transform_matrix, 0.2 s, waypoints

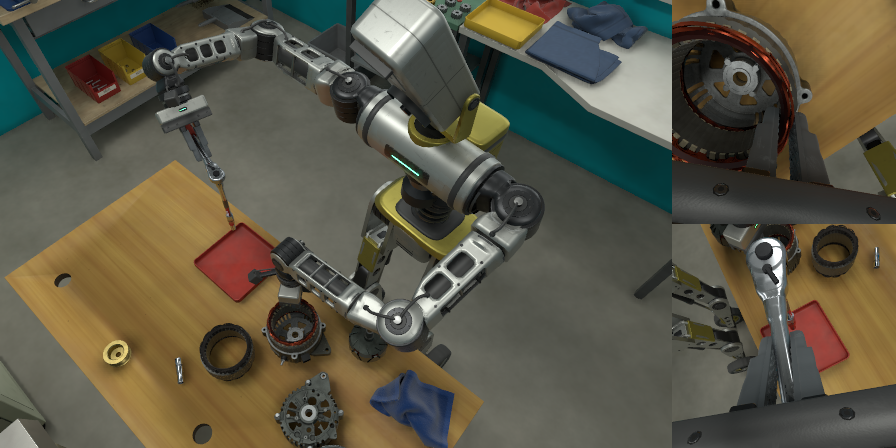R 369 -387 379, 11 64 -76, 98 -18 -1, 13. L 376 -68 110, 0 3 -100, -77 -64 -2, 11. Base. Camera 655 383 1176, -39 -43 -82, -74 68 0
right matrix: 0.141 0.984 0.106 0.369 0.751 -0.177 0.637 -0.387 0.645 -0.010 -0.764 0.379; gripper: 0.013
left matrix: 0.641 -0.767 0.004 0.376 -0.767 -0.641 0.026 -0.068 -0.018 -0.020 -1.000 0.110; gripper: 0.011
base: 0.000 0.000 0.000

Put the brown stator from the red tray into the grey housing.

right matrix: 0.141 0.984 0.107 0.368 0.749 -0.177 0.638 -0.387 0.647 -0.009 -0.762 0.380; gripper: 0.000
left matrix: 0.642 -0.767 0.021 0.376 -0.767 -0.641 0.043 -0.067 -0.019 -0.044 -0.999 0.112; gripper: 0.000
